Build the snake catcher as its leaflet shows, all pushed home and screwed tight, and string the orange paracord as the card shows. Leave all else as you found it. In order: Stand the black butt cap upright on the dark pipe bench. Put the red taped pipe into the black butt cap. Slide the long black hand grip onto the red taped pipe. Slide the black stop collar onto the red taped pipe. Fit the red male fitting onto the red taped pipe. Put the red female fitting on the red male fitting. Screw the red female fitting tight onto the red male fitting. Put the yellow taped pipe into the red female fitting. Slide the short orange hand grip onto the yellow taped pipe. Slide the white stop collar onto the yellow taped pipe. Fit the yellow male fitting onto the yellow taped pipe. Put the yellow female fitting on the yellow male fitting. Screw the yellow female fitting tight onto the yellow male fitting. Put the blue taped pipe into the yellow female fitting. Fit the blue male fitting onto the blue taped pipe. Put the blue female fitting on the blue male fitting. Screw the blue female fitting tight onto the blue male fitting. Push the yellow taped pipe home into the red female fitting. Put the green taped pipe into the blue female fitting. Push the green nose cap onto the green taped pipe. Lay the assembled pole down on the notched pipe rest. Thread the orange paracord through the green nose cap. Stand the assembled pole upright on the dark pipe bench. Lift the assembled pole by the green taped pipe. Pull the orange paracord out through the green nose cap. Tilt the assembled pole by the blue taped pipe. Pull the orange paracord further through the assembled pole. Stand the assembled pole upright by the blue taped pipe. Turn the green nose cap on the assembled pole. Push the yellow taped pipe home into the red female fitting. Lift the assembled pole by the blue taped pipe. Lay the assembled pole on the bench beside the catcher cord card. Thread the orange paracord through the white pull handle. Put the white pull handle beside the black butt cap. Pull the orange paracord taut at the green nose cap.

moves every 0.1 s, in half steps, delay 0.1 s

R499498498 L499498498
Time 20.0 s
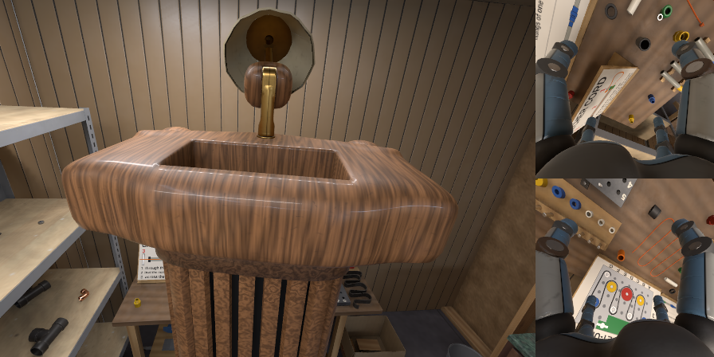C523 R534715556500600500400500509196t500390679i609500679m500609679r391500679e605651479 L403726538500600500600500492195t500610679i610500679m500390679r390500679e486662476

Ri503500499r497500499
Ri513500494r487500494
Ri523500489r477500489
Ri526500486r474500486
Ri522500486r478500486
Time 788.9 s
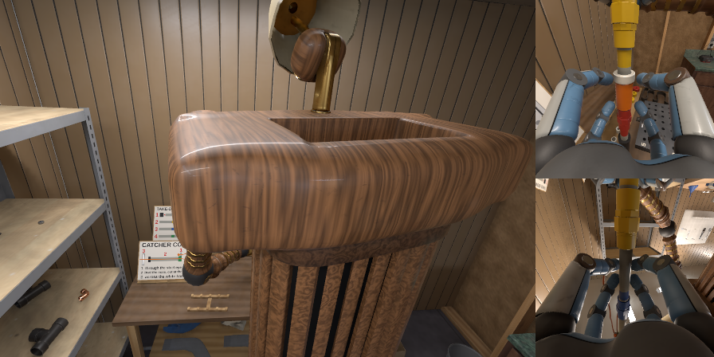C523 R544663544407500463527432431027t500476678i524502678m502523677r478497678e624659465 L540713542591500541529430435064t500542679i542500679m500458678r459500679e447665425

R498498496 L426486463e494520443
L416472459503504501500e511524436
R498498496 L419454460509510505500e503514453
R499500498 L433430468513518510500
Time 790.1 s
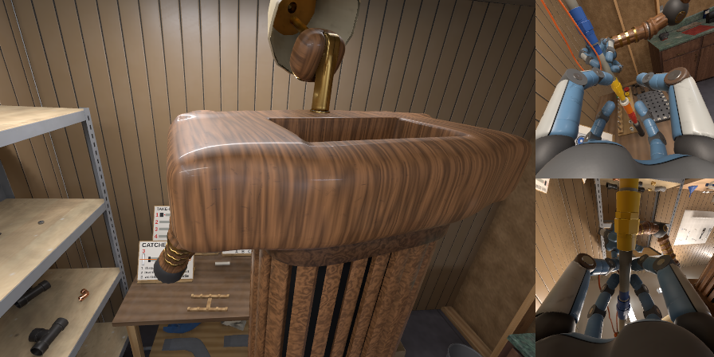C523 R544663544407501463526432432027t500476678i524502678m502523678r478497678e624659466 L512665529599515505511460409064t500542679i542500679m500458678r458500679e425660421

L483390492521528513500e449432571
L483390492524526514500e453428571
L483392490522526514500e459422571
L485394491522528514500e466416576
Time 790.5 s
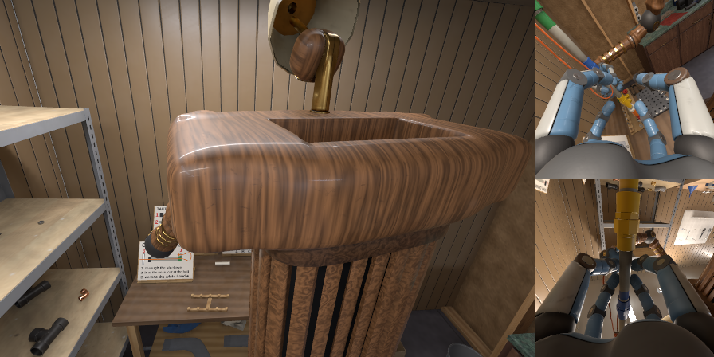C523 R544664544407501463526432432027t500476678i524502678m502523678r478497678e624659466 L508641528596527489495477403064t500542679i542500679m500458678r458500679e413645435

L488396492524530515500e474410579
L495404494526532515500e485408579
L500414496524532515500
L501442497518522512500
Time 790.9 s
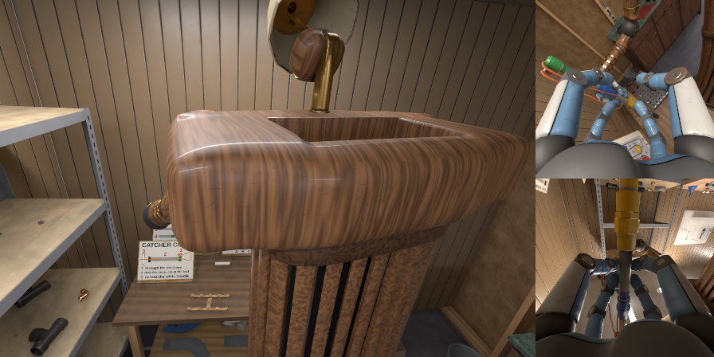C523 R544663544407501463526432432027t500476678i524502678m502523678r478497678e624659466 L506620526587542474475493404064t500542679i542500679m500458678r458500679e406626451

L500476496509510505500
hold
hold
L496498495
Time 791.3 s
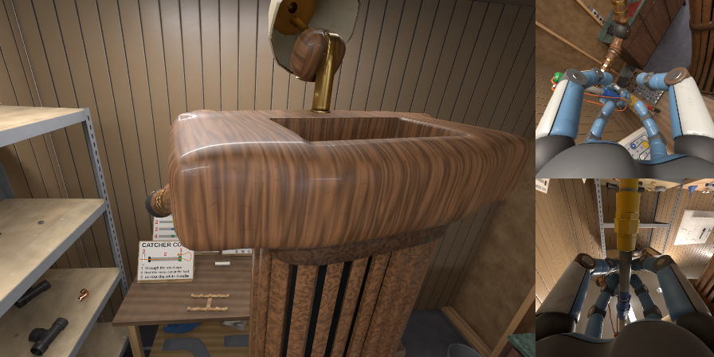C523 R544663544407501463526432432027t500476678i524502678m502523678r478497678e624659466 L506615526583547470467498405064t500542679i542500679m500458678r458500679e406618457

hold
hold
L499502498
hold
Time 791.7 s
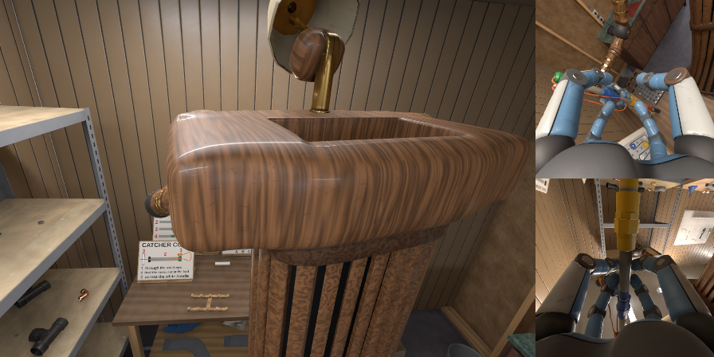C523 R544664544407501463526432432027t500476678i524502678m502523678r478497678e624659466 L506615526583547471468498405064t500542679i542500679m500458678r458500679e406618457

hold
hold
L503470497510512509500
L509444496523526516500
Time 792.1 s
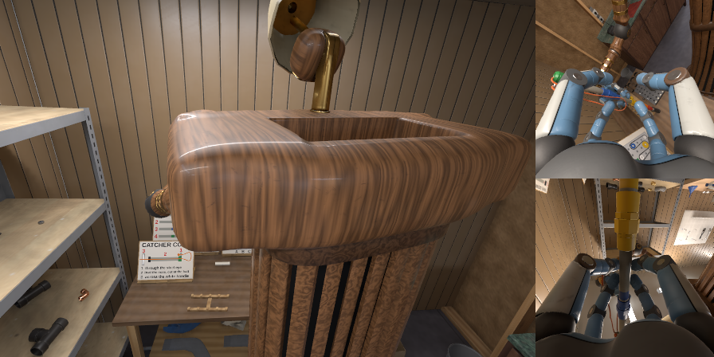C523 R544663544407501463526432432027t500476678i524502678m502523678r478497678e624659466 L506613526581550469464500407064t500542679i542500679m500458678r458500679e407615460

L515440500526532519500
L518448501525530517500e522412560
L518450501525530517500
L517454499526530519500
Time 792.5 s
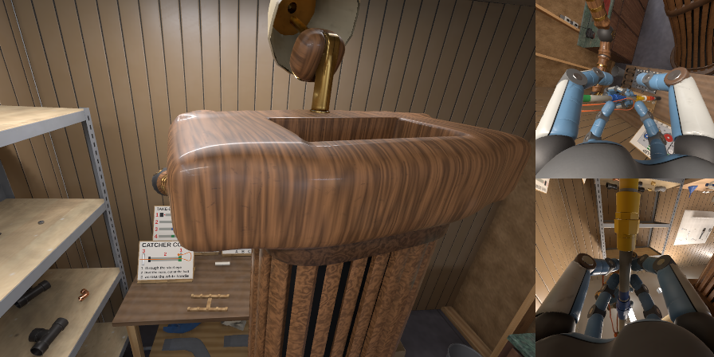C523 R544664544407501463526432432027t500476678i524502678m502523678r478497678e624659466 L509603527567564463445510417064t500542679i542500679m500458678r458500679e410601469

L517458499526530519500e523400542
L519460498525532517500e515380535
L519460498527530516500e523388531
L520462500527530516500e529394526
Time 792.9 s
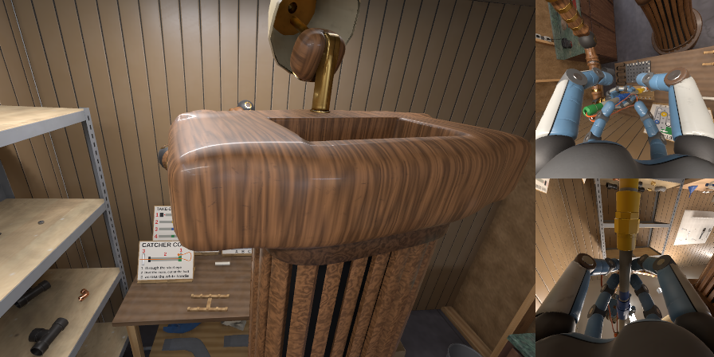C523 R544663544407501463526432432027t500476678i524502678m502523678r478497678e624659466 L513595528548580464425516436064t500542679i542500679m500458678r458500679e414579478

L520462500526530519500e533396520
L520462500526530519500e541412519
L521462497527530516500e535412511
L521464497527530516500e539416509
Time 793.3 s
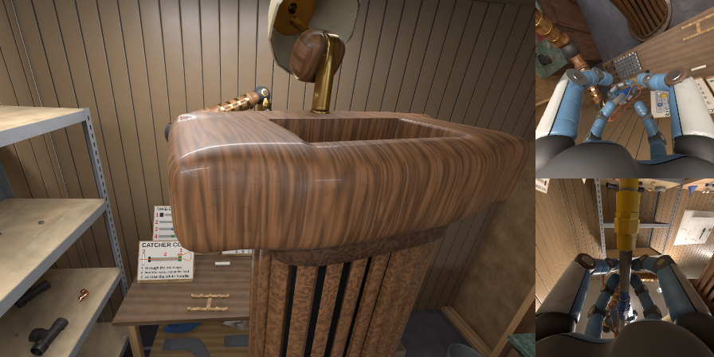C523 R544664544407501463526432432027t500476678i524502678m502523678r478497678e624659466 L517587529529592472410515459064t500542679i542500679m500458678r458500679e421557483

L519462498526530519500e541416504
R496498495 L522464499525530517500e541416499
L528466503527530516500e546428499
L534472507525528517500e553450505
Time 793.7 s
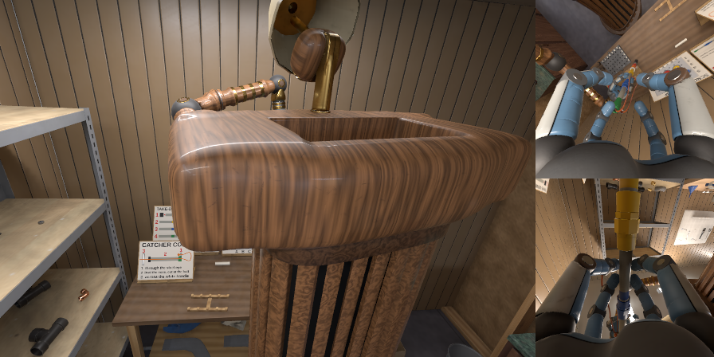C523 R544663544407501463526432432027t500476678i524502678m502523678r478497678e624659466 L521580531511598486402509484064t500542679i542500679m500458678r458500679e429538483

L541486514522522514500e560472513
L547498523516516511500e562490516
Rt501507496i487496493m497490495 L545512526509510505500e557500516
L540516526e550508515
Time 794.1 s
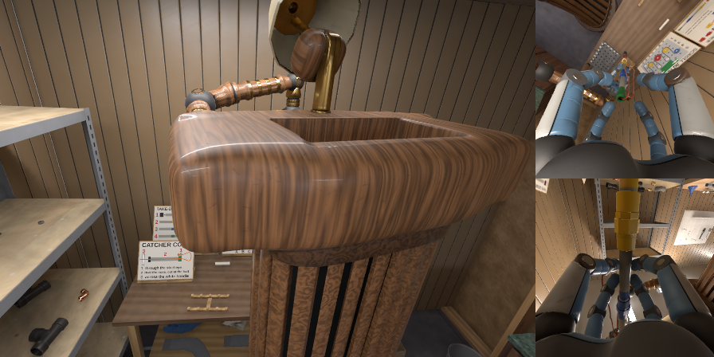C523 R544663544407501463526432432027t500476678i524502678m502523678r478497678e624659466 L531578535500600498400500501064t500542679i542500679m500458678r458500679e441530485

L537518523
L535520519502500499500
L531518517
L528514514
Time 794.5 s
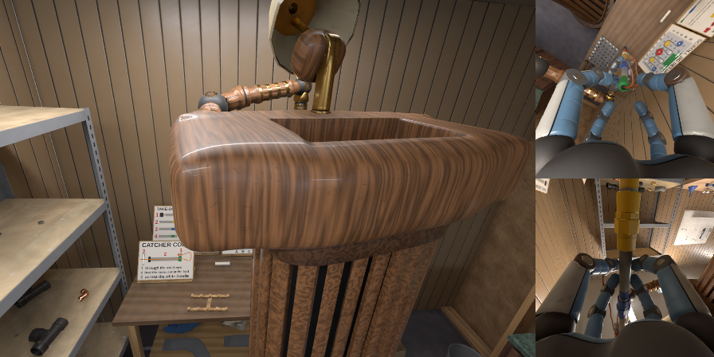C523 R544664544407501463526432432027t500476677i524502677m502523678r478497678e624659466 L540582542500600499400500501064t500542679i542500679m500458678r458500679e451532488

L516506506
hold
hold
hold
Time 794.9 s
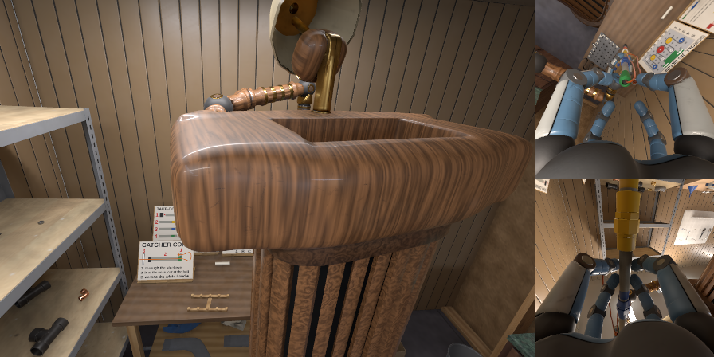C523 R544663544407501463526432432027t500476677i524502677m502523678r478497678e624659466 L543584544500600499400500501064t500542679i542500679m500458678r458500679e456534489

hold
hold
hold
R500498496499500503500 L500504496t500496500i495500500m500504500r504500500
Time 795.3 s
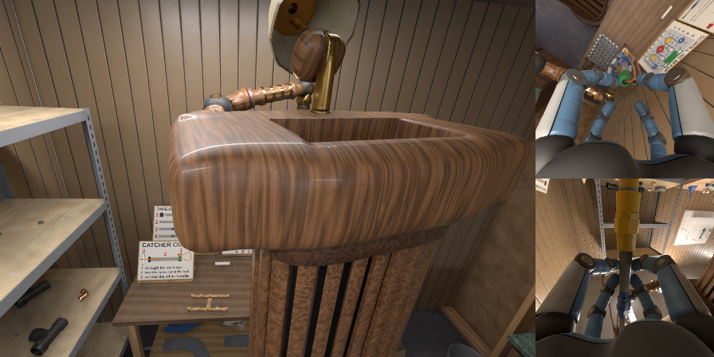C523 R543663544407501463526432432027t500476677i524502677m502523678r478497678e624659466 L543584544500600500400500501064t500542679i542500679m500458678r458500679e455534489

L498512495500504500500
R498498496 L496518495500506500500t500496500r504500500
L496524495502506499500t500496500i496500500m500504500r504500500e500514504
L496530495502506499500t500499500m500501500r502500500e497514503
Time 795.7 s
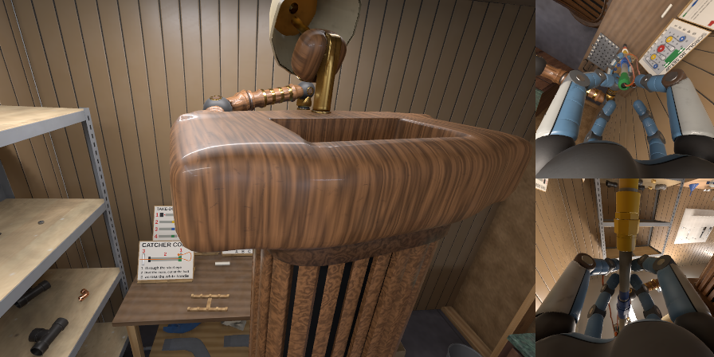C523 R544664544407500463527432432027t500476677i524502677m502523678r478497678e624659466 L543588544500600500400500505055t500537678i537500679m500462678r463500679e455536489

L498530495500506500500t500496499i493500498m500506498r506500498e499516503
L498528495500504500500t500501500i499500500m500499500r499500500
L498526495t500497499i496500499m500503499r504500499
R498498496 L498520495t500500501i502500501m500499501r499500501
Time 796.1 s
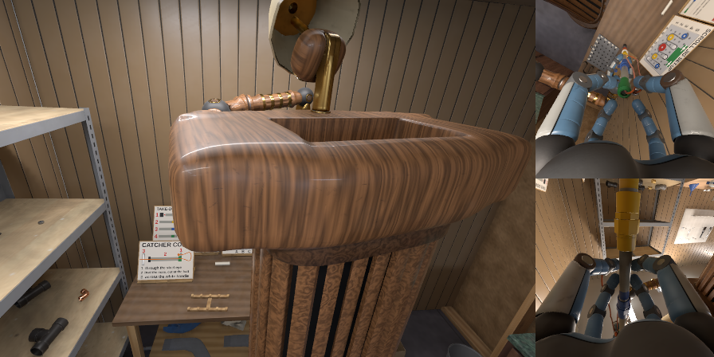C523 R544664544407500463527432432027t500476677i524502677m502523678r478497678e624659466 L543594544500600500400500508051t500535678i533500678m500465678r465500678e454538490

L498514495t500499500i499500500m500501500r501500500
Lt500497499i495500498m500505498r505500498
Lt500499500i501500500m500499500r500500501
L498498496t500501501i503500501m500499501r499500501
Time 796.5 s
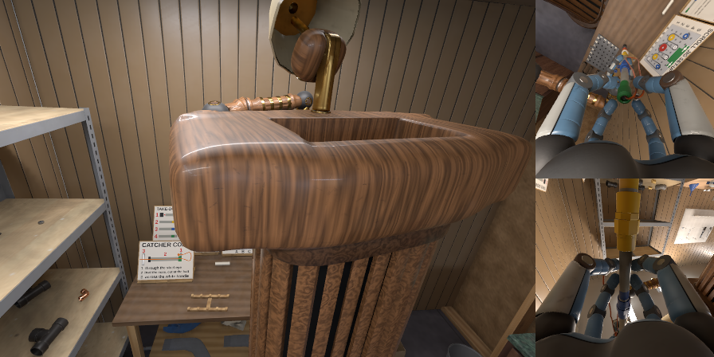C523 R544664544407500463527432432027t500476677i524502677m502523678r478497678e624659466 L542597544500600500400500508046t500533678i531500677m500467677r468500677e453540490

L498498496m500498502
Rt501507497i488495494m496490495r511506494
Lr499500500
hold
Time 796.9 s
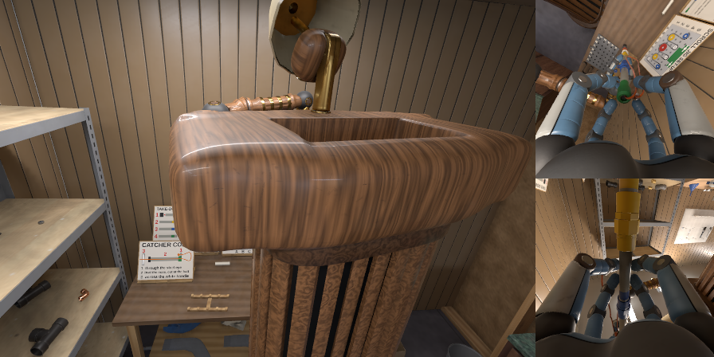C523 R544664544407500463527432432027t500476678i524502677m502523678r478497678e624659466 L543597544500600500400500508050t500535679i534500679m500465679r466500679e453540490

hold
hold
hold
L498498496t500497500i498500500m500502500r502500500
L501498497t500495500i495500500m500505500r504500500
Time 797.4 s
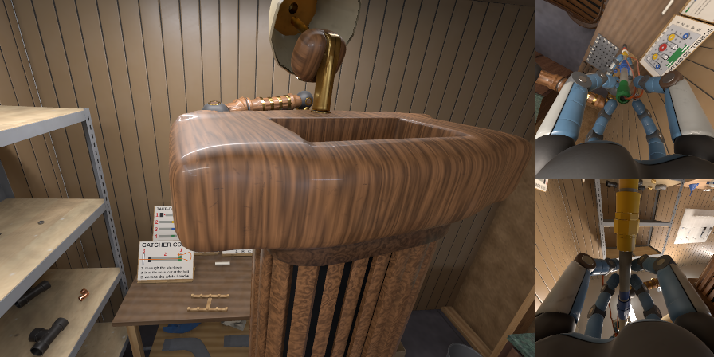C523 R544664544407500463527432432027t500476678i524502677m502523678r478497677e624659466 L542597544500600500400500508050t500535679i534500679m500465679r466500679e453540490

Lt500495500r504500500
Lt500495500i495500500m500505500r505500500
Lt500495500i495500500m500505500r505500500
Lt500495500i495500500m500505500r505500500
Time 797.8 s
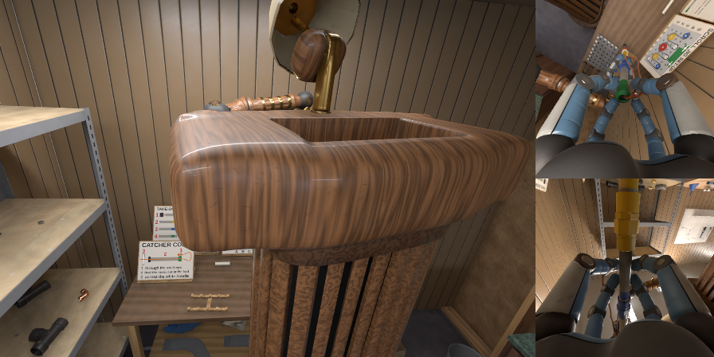C523 R544664544407500463527432432027t500476678i524502677m502523678r478497677e624659466 L543597544500600500400500508038t500528679i529500679m500470679r470500679e453540490

Lt500495500i495500500m500505500r505500500
Lt500494500i495500500m500505500r505500500
L498498495t500494500i494500500m500501500r501500500
Lt500494499i499500499
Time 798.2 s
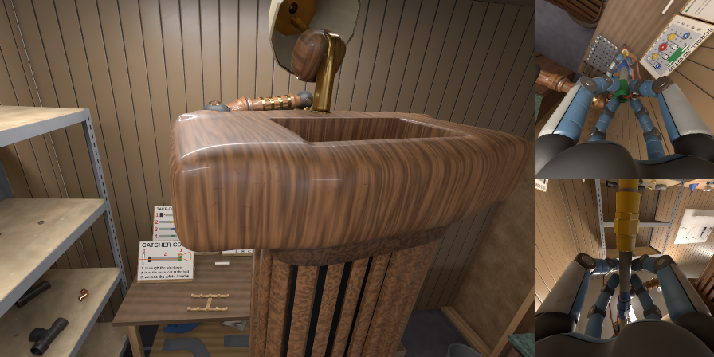C523 R544664544407500463527432432027t500476678i524502677m502523678r478497677e624659466 L543597544500600500400500508029t500523680i525500680m500475680r474500680e453540490

Lt500493499
Lt500493499
Lt500496498i495500499m501506498r505500498
Lt500492495i486500495m501515494r514500494
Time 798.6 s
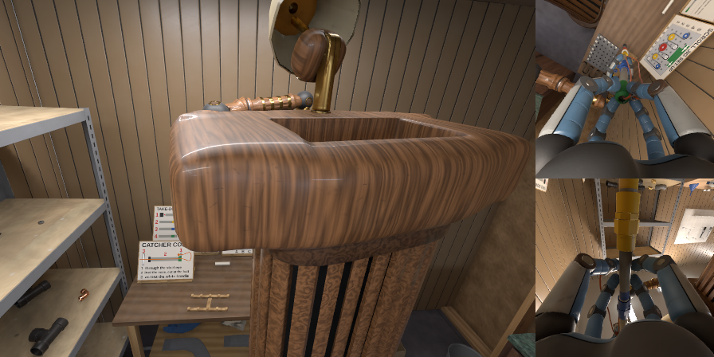C523 R544664544407500463527432432027t500476678i524502677m502523678r478497677e624659466 L543597544500600500400500508025t500518680i524500678m499473680r474499679e453540490

Lt500487492i479500490m501523489r521501490
Li481499490
Lt500489494i486499492m501517491r513502493
Li486499493
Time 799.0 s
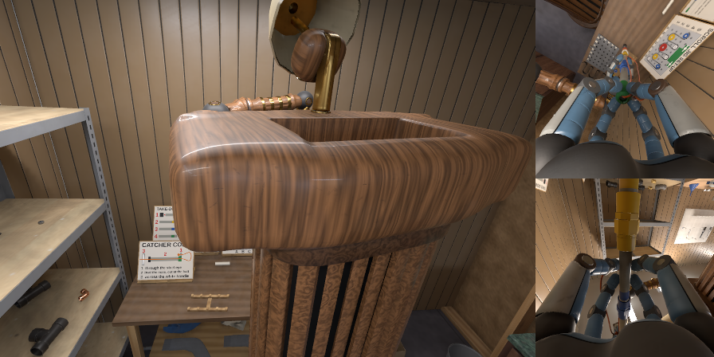C523 R544664544407500463527432432027t500476678i524502677m502523678r478497677e624659466 L543597544500600500400500508023t500517679i520501678m499475679r479498678e453540490

hold
hold
hold
hold
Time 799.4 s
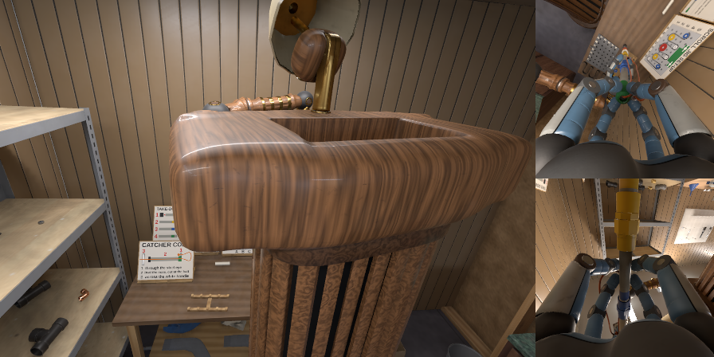C523 R544664544407500463527432432027t500476678i524502677m502523678r478497677e624659466 L543597544500600500400500508023t500518679i520501678m498475679r478498678e453540490

hold
hold
hold
hold
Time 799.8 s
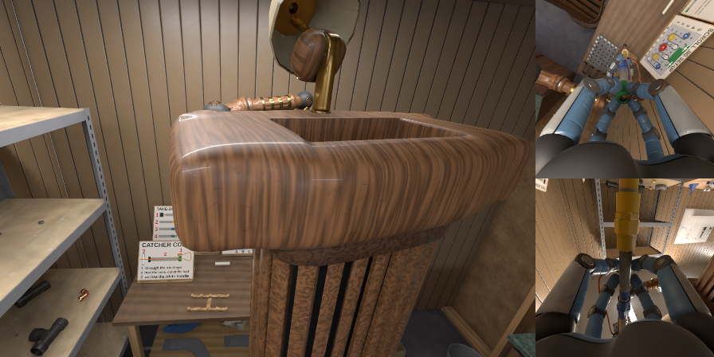C523 R544664544407500463527432432027t500476678i524502677m502523678r478497677e624659466 L543597544500600500400500508023t500518679i520501678m498475679r478498678e453540490

hold
hold
hold
hold
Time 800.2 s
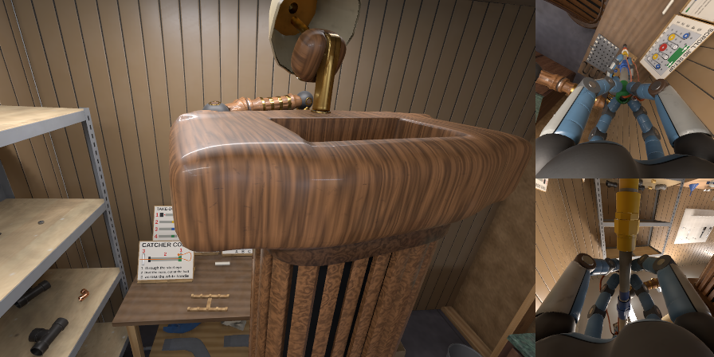C523 R544664544407500463527432432027t500476678i524502677m502523678r478497677e624659466 L543597544500600500400500508023t500518679i520501678m498475679r478498678e453540490

Rt501507497i488496494r510505495
hold
hold
hold
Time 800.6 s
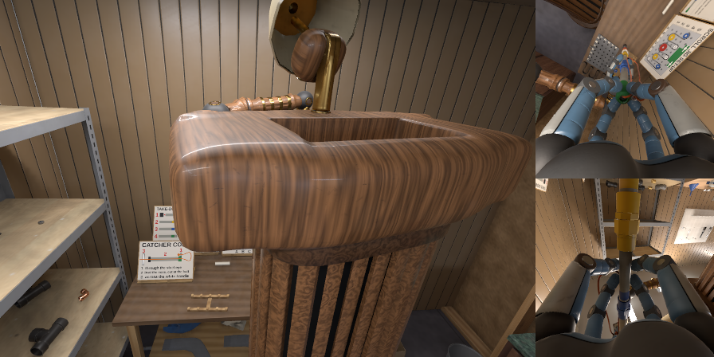C523 R544664544407500463527432432027t500476678i524502677m502523678r478497677e624659466 L543597544500600500400500508023t500518679i520501678m498475679r478499678e453540490

hold
hold
hold
hold
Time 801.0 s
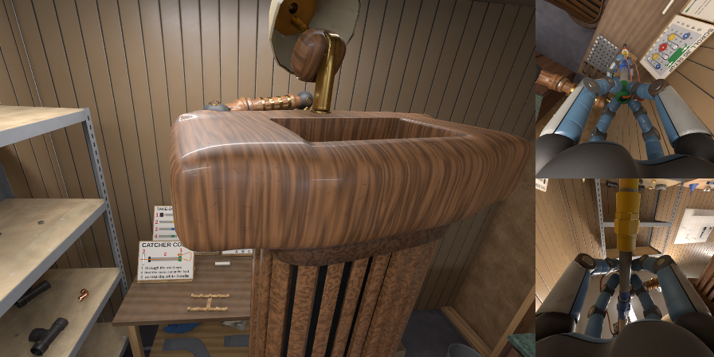C523 R544664544407500463527432432027t500476678i524502677m502523678r478497677e624659466 L543597544500600500400500508023t500518679i520501678m498475679r478499678e453540490

hold
hold
hold
hold
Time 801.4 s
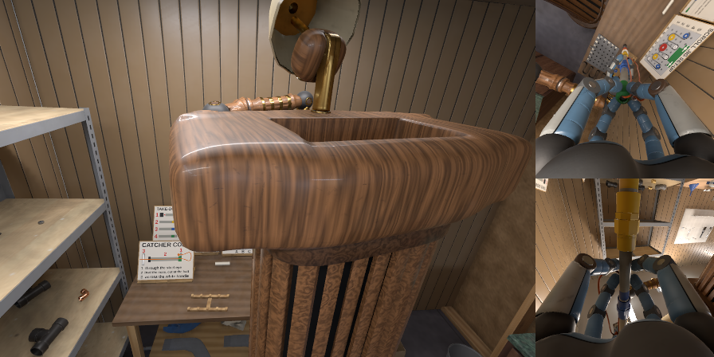C523 R544664544407500463527432432027t500476678i524502677m502523678r478497677e624659466 L543597544500600500400500508023t500518679i520501678m498475679r478499678e453540490

hold
hold
hold
hold
hold
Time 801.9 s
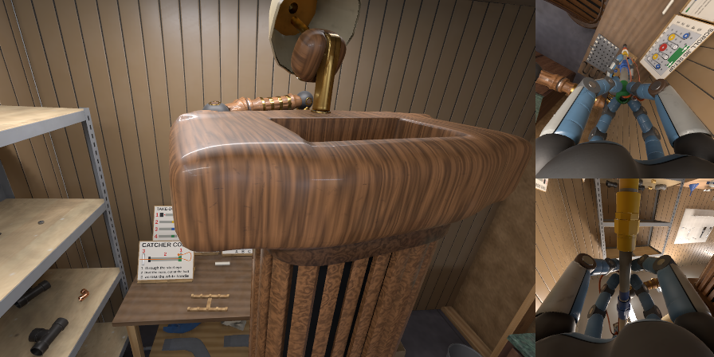C523 R544664544407500463527432432027t500476678i524502677m502523678r478497677e624659466 L543597544500600500400500508023t500518679i520501678m498475679r478499678e453540490

hold
hold
L496498495t500484491i479499488m502524487r520501489
Lt500480488i473499483m502530482r525501484
Lr526501484
